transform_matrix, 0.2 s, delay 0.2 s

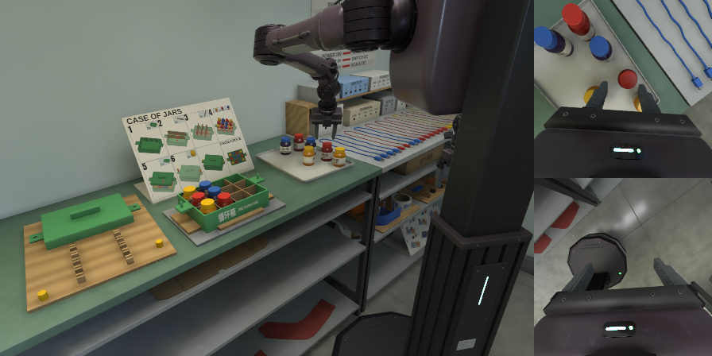R 286 -245 804, 0 0 -100, 0 -100 0, 110. L 570 137 914, 34 -8 -94, -25 -97 -1, 55. Base. Camera -658 542 1349, 89 -12 -43, -15 -99 -4
right matrix: 1.000 0.000 -0.003 0.286 0.000 -1.000 -0.002 -0.245 -0.003 0.002 -1.000 0.804; gripper: 0.110
left matrix: 0.908 -0.249 0.336 0.570 -0.236 -0.969 -0.080 0.137 0.345 -0.007 -0.938 0.914; gripper: 0.055
base: 0.000 0.000 0.000

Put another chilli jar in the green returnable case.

right matrix: 1.000 0.000 -0.002 0.286 0.000 -1.000 -0.002 -0.245 -0.002 0.002 -1.000 0.804
left matrix: 0.906 -0.250 0.341 0.582 -0.236 -0.968 -0.082 0.123 0.351 -0.007 -0.937 0.912
